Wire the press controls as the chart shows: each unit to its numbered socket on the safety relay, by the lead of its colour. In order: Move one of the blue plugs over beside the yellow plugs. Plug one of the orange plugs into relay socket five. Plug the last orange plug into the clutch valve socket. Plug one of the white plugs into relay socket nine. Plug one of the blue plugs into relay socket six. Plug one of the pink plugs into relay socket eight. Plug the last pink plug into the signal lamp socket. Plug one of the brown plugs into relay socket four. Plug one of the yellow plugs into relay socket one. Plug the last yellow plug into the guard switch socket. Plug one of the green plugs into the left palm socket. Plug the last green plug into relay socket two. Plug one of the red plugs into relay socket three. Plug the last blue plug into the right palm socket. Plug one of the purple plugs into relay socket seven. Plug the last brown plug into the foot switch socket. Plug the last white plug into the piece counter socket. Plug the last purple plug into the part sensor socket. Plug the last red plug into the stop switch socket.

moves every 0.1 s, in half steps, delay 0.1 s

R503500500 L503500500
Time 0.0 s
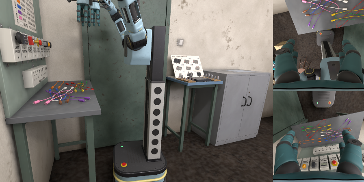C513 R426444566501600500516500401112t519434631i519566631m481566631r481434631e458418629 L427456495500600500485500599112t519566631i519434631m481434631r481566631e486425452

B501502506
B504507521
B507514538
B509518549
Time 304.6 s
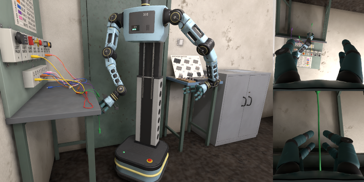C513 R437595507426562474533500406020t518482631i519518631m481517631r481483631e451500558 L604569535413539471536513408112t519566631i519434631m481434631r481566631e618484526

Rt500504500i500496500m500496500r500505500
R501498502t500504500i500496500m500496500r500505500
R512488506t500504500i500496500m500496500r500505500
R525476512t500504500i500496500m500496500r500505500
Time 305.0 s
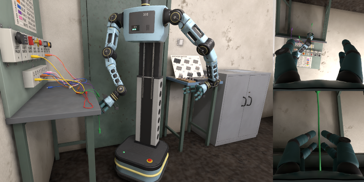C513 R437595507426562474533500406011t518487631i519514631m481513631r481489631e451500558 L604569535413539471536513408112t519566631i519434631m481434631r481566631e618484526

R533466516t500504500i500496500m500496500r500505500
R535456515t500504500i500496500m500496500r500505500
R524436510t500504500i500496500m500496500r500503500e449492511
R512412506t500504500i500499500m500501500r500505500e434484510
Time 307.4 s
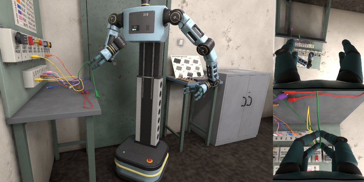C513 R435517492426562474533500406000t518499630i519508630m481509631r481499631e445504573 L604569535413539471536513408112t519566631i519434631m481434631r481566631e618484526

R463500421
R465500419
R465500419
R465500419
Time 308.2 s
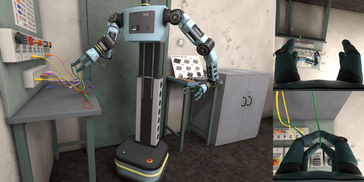C513 R422518463426562475533500405000t518499630i519508630m481509631r481499631e448496551 L604569535413539471536513408112t519566631i519434631m481434631r481566631e618484526

R463498421
R466498421
R466500421e501430428
R465506427
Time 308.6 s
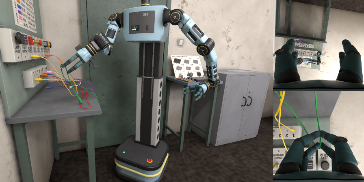C513 R415518447426562475533500405000t518499630i519508630m481509631r481499631e448484535 L604569535413539471536513408112t519566631i519434631m481434631r481566631e618484526

R467512435
R478512459
hold
R498500497500498500500
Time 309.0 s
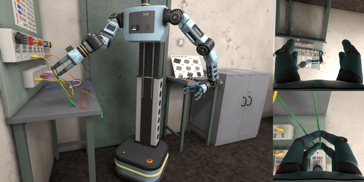C513 R411520437426562474533500406000t518499630i519508630m481509631r481499631e450474527 L604569535413539471536513408112t519566631i519434631m481434631r481566631e617484526

hold
hold
hold
hold
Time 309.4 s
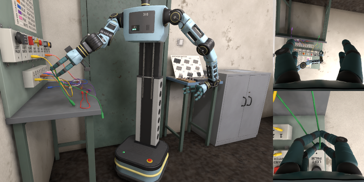C513 R410520436426562474533500406000t518499630i519508630m481509631r481499631e451472526 L604569535413539471536513408112t519566631i519434631m481434631r481566631e617484526

hold
hold
R496514505
R493528505
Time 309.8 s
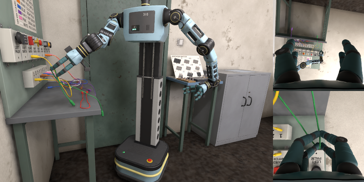C513 R410520436426562474534500406000t518499630i519508630m481509631r481499631e451472526 L604569535413539471536513408112t519566631i519434631m481434631r481566631e617484526

R493538507
R494540512
R493542525i500464473
R488542538
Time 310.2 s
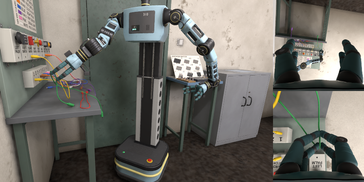C513 R409527437426561474534501406000t518499630i519508630m481509631r481499631e452472526 L604569535413539471536513408112t519566631i519434631m481434631r481566631e617484526

R483542552
R480540558
R481542560
R482542557
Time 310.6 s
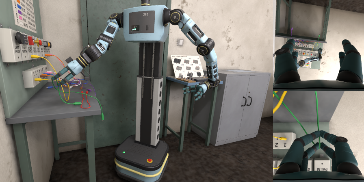C513 R407534444426562474534500406000t518499630i519508630m481509631r481499631e448481533 L604569535413539471536513408112t519566631i519434631m481434631r481566631e617484526

R480542555
R479544554
R480548551499500496500
R482552547501500492500
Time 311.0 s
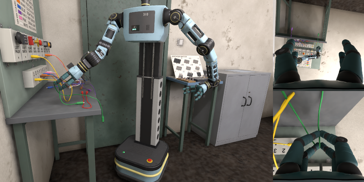C513 R404541454426562474534500406000t518499630i519508630m481509631r481499631e444489543 L604569535413539471536513408112t519566631i519434631m481434631r481566631e617484526

R482554544503500490500
R484552540503500490500
R490536527503500493500
hold
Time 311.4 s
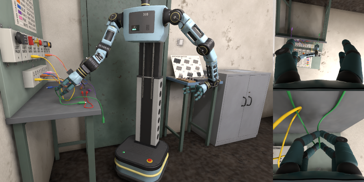C513 R400552462429566475534500406000t518499630i519508630m481509631r481499631e442494550 L604569535413539471536513408112t519566631i519434631m481434631r481566631e617484526

R499504506
hold
hold
hold
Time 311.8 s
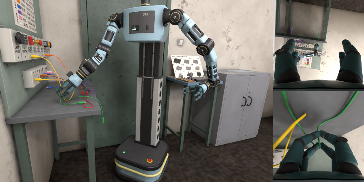C513 R400553463430567475534500406000t518499630i519508630m481509631r481499631e442494550 L604569535413539471536513408112t519566631i519434631m481434631r481566631e617484526

hold
R497500502
hold
hold
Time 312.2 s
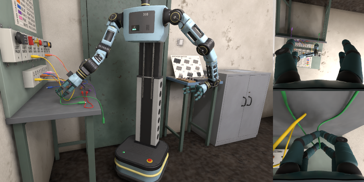C513 R400553463430567475534500406000t518499630i519508630m481509631r481499631e442494550 L604569535413539471536513408112t519566631i519434631m481434631r481566631e617484526

hold
hold
hold
hold
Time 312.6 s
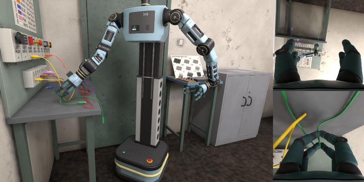C513 R400553463430567475534500406000t518499630i519508630m481509631r481499631e442494550 L604569535413539471536513408112t519566631i519434631m481434631r481566631e617484526

hold
hold
hold
hold
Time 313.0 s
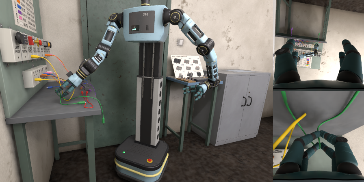C513 R400553463430567475534500406000t518499630i519508630m481509631r481499631e442494550 L604569535413539471536513408112t519566631i519434631m481434631r481566631e617484526

hold
hold
hold
hold
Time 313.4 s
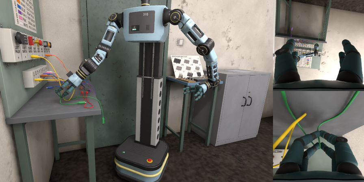C513 R400553463430567475534500406000t518499630i519508630m481509631r481499631e442494550 L604569535413539471536513408112t519566631i519434631m481434631r481566631e617484526

hold
hold
hold
hold
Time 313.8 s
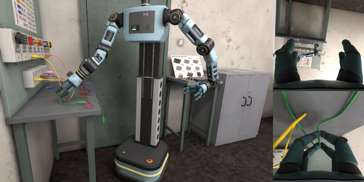C513 R400553463430567475534500406000t518499630i519508630m481509631r481499631e442494550 L604569535413539471536513408112t519566631i519434631m481434631r481566631e617484526

hold
hold
hold
hold
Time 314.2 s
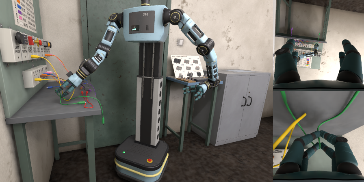C513 R400553463430567475534500406000t518499630i519508630m481509631r481499631e442494550 L604569535413539471536513408112t519566631i519434631m481434631r481566631e617484526

R514476500500500503500
R530454494498500504500
R542440490497500507500
R545436490497500507500
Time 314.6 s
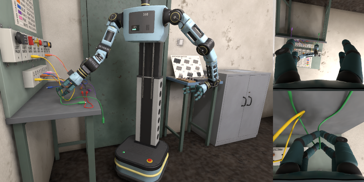C513 R402550462429566475534500406000t518499630i519508630m481509631r481499631e442494550 L604569535413539471536513408112t519566631i519434631m481434631r481566631e617484526

R545436490497502507500
R542436490497502507500
R535432490497500510500
R527428490497500510500
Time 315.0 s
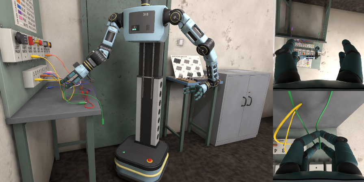C513 R410538460427563474533500406000t518499630i519508630m481509631r481499631e444495550 L604569535413539471536513408112t519566631i519434631m481434631r481566631e617484526

R521424492497500510500
R519424492497500510500
R513424491497500510500
R507426485495502511500
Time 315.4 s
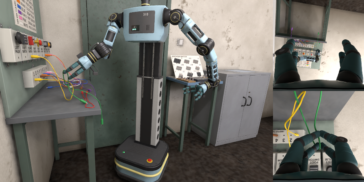C513 R415525458424558472534500406000t518499630i519508630m481509631r481499631e445494549 L604569535413539471536513408112t519566631i519434631m481434631r481566631e617484526

R490436473497502510500
R475448461497502510500
R458466454
R448480451498500504500
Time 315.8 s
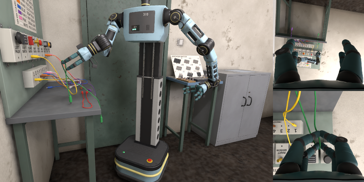C513 R413513452420553472533500406000t518499630i519508630m481509631r481499631e445489542 L604569535413539471536513408112t519566631i519434631m481434631r481566631e617484526

R443490450
R443494450500498503500
R441496451
R444498452497498502500
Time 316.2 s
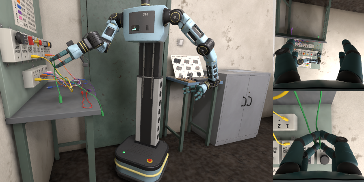C513 R404511444419551472533501405000t518499630i519508630m481509631r481499631e444483535 L604569535413539471536513408112t519566631i519434631m481434631r481566631e617484526

R461498469
R481498487
hold
hold
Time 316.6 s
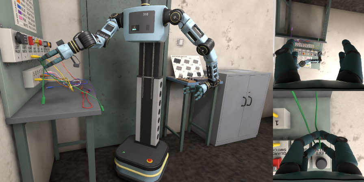C513 R397511437418550471533500406000t518499630i519508630m481509631r481499631e444475529 L604569535413539471536513408112t519566631i519434631m481434631r481566631e617484526

hold
hold
hold
hold
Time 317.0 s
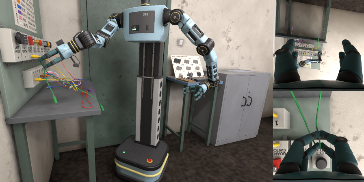C513 R397511437418550471533500406000t518499630i519508630m481509631r481499631e444475529 L604569535413539471536513408112t519566631i519434631m481434631r481566631e617484526

hold
hold
hold
hold
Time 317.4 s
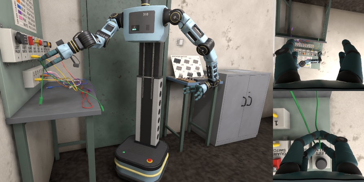C513 R397511437418550471533500406000t518499630i519508630m481509631r481499631e444475529 L604569535413539471536513408112t519566631i519434631m481434631r481566631e617484526

hold
hold
hold
hold
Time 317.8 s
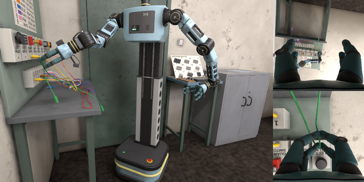C513 R397511437418550471533500406000t518499630i519508630m481509631r481499631e444475529 L604569535413539471536513408112t519566631i519434631m481434631r481566631e617484526

hold
hold
hold
hold
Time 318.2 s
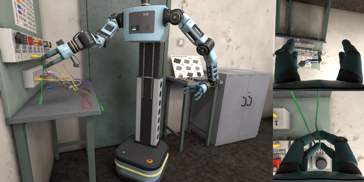C513 R397511437418550471533500406000t518499630i519508630m481509631r481499631e444475529 L604569535413539471536513408112t519566631i519434631m481434631r481566631e617484526

hold
hold
hold
hold
